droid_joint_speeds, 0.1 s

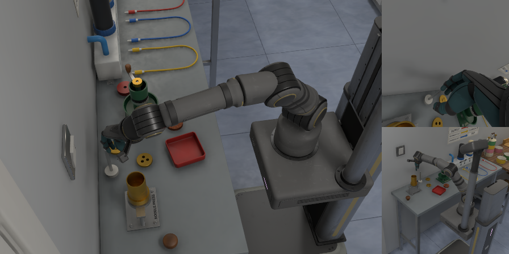R joints -39 31 -31 67 -17 64 69, 595 91 199, 7 4 -100, 67 -74 2, 28, tips 13 19 105, 18 59 106, 3 59 106. Torso joints 465. Base. Camera 495 753 1118, -9 -61 -79, -99 16 -1

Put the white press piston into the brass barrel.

[0.39, 0.39, -0.04, -0.33, 0.21, -0.02, 0.18, 0.76, 0.006, 0.054, -0.014, -0.005, -0.037, -0.015, 0.000, -0.024, -0.015, 0.000, 0.000, 0.000, 0.00]
